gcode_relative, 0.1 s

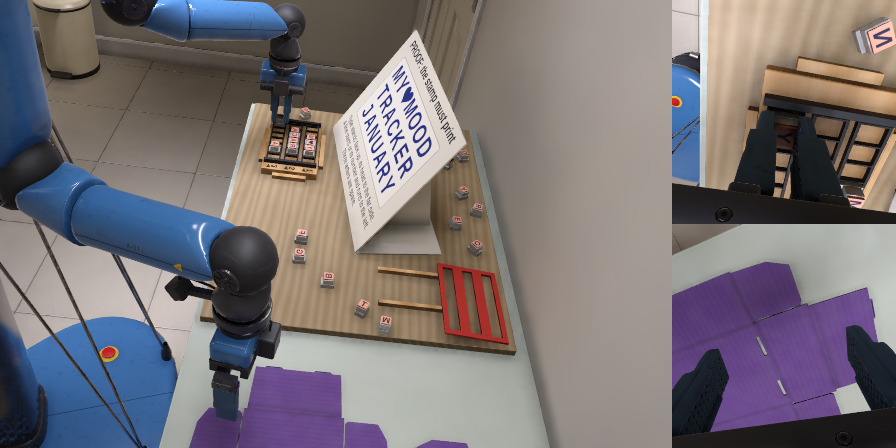R 300 -420 127, 0 0 -100, 50 87 0, 94. L 530 288 63, 0 0 -100, 94 -34 0, 17. Base. Camera 197 -880 839, 30 68 -67, 95 -30 12

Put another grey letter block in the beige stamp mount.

T2 G91 G1 X0.0 Y0.0 Z0.0 A0.0 B0.0 C0.0 S0.0
